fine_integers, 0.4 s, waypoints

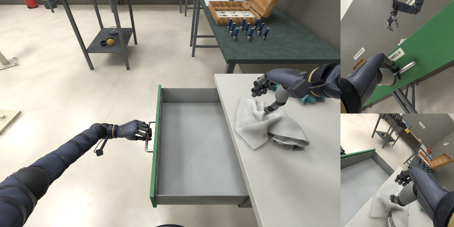R 471 -269 981, 17 5 -99, 95 26 17, 42, tips 15 18 124, 21 75 125, 4 75 125, -12 76 121, -27 78 109. L 533 99 687, 4 -77 -64, -2 64 -77, 0, tips 15 -42 124, 20 -54 125, 3 -53 125, -13 -58 121, -28 -58 109. Base. Head 0 48. Camera 130 0 1306, 67 0 -74, 0 -100 0
47131,-26922,98146,18409,24068,2102,4169,1483,1814,12412,2118,7491,12517,386,7474,12496,-1212,7553,12146,-2743,7785,10947,53308,9944,68720,-515,28219,-13183,0,1479,-4209,12391,2038,-5360,12455,346,-5259,12467,-1265,-5828,12148,-2826,-5766,10935,0,0,0,-5,8389

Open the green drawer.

47096,-26884,98199,18358,24179,2086,4200,1491,1814,12494,2130,7560,12555,384,7470,12500,-1210,7555,12142,-2737,7800,10946,53310,11185,68906,-728,28267,-13202,18,1991,-7811,10387,1974,-3493,11560,488,-4476,11980,-1212,-5486,11956,-2727,-5432,10854,0,1,2,-116,8375
